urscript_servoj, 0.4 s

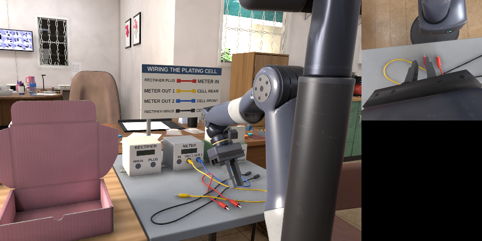R joints 5 22 82 -9 105 163, 376 -62 69, -50 -12 -86, -21 98 -1, 22. Torso joints 218. Base. Camera -258 402 396, 90 -39 -18, -39 -92 3
servoj([0.0852, 0.3915, 1.4269, -0.1650, 1.8407, 2.8487])
rq_move(205)
set_torso([0.218])
set_base([0.000, 0.000, 0.0000])

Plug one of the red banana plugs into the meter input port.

servoj([0.0952, 0.3872, 1.4353, -0.1496, 1.8336, 2.8686])
set_base([0.000, 0.000, -0.0001])
